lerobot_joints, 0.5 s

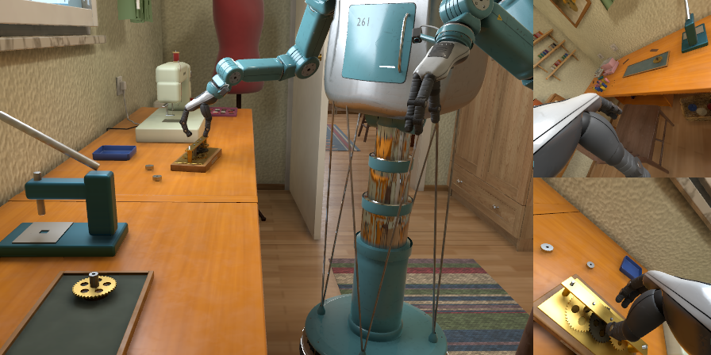R joints -21 32 18 106 8 -63 50, 315 -525 99, 0 0 -100, 65 -76 0, 37, tips 15 20 125, 24 72 125, 6 73 126. L joints 7 39 -4 132 24 -94 36, 406 319 269, 0 0 -100, -98 -19 0, 96, tips 15 12 123, 21 -106 124, 4 -106 125. Torso joints 422. Base. Camera 1175 748 413, -65 -70 -29, -74 67 2
{"right_j1.pos": -21.1, "right_j2.pos": 31.9, "right_j3.pos": 18.1, "right_j4.pos": 105.8, "right_j5.pos": 8.3, "right_j6.pos": -63.0, "right_j7.pos": 49.8, "right_grip.pos": 39, "right_thumb_x.pos": 14.7, "right_thumb_y.pos": 20.5, "right_thumb_z.pos": 124.9, "right_index_x.pos": 23.6, "right_index_y.pos": 72.5, "right_index_z.pos": 125.2, "right_middle_x.pos": 6.4, "right_middle_y.pos": 73.0, "right_middle_z.pos": 125.5, "left_j1.pos": 7.1, "left_j2.pos": 39.2, "left_j3.pos": -3.9, "left_j4.pos": 132.1, "left_j5.pos": 23.7, "left_j6.pos": -93.8, "left_j7.pos": 36.4, "left_grip.pos": 100, "left_thumb_x.pos": 15.2, "left_thumb_y.pos": 12.0, "left_thumb_z.pos": 123.1, "left_index_x.pos": 21.2, "left_index_y.pos": -105.6, "left_index_z.pos": 124.2, "left_middle_x.pos": 4.1, "left_middle_y.pos": -106.2, "left_middle_z.pos": 125.3, "t1.pos": 422.5, "forward.pos": 0.0, "left.pos": 0.0, "turn_left.pos": 0.0}

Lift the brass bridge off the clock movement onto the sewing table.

{"right_j1.pos": -20.3, "right_j2.pos": 30.8, "right_j3.pos": 16.9, "right_j4.pos": 102.5, "right_j5.pos": 6.8, "right_j6.pos": -60.0, "right_j7.pos": 49.8, "right_grip.pos": 32, "right_thumb_x.pos": 14.9, "right_thumb_y.pos": 24.5, "right_thumb_z.pos": 124.5, "right_index_x.pos": 23.6, "right_index_y.pos": 70.5, "right_index_z.pos": 125.2, "right_middle_x.pos": 6.4, "right_middle_y.pos": 69.9, "right_middle_z.pos": 125.0, "left_j1.pos": 7.1, "left_j2.pos": 39.2, "left_j3.pos": -3.9, "left_j4.pos": 132.1, "left_j5.pos": 23.7, "left_j6.pos": -93.8, "left_j7.pos": 36.4, "left_grip.pos": 100, "left_thumb_x.pos": 15.2, "left_thumb_y.pos": 11.9, "left_thumb_z.pos": 123.1, "left_index_x.pos": 21.2, "left_index_y.pos": -105.6, "left_index_z.pos": 124.3, "left_middle_x.pos": 4.1, "left_middle_y.pos": -106.1, "left_middle_z.pos": 125.3, "t1.pos": 422.5, "forward.pos": 0.0, "left.pos": 0.1, "turn_left.pos": 0.0}
